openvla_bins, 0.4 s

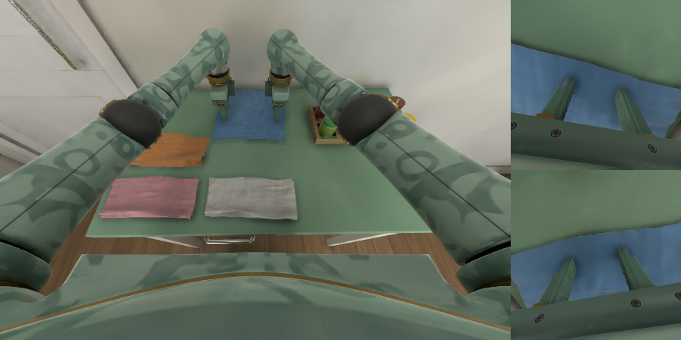R 77 -214 625, 1 47 88, 0 88 -47, 58. L -110 -217 627, 0 47 88, 0 -88 47, 56. Base. Head 0 62. Camera 1284, 0 -47 -88

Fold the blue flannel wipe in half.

128 128 128 128 128 128 93 128 128 128 128 130 128 110 128 128 128 128 128
